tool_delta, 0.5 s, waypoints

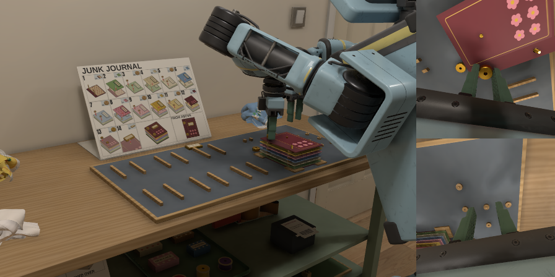R 315 433 1543, 0 100 0, 73 0 68, 36. L 203 425 1321, 0 100 -1, 1 -1 -100, 24. Base. Camera 514, 1 32 95, 100 -3 0

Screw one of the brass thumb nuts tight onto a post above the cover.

R500500500500499500500 L500500503500499622476 B500500500
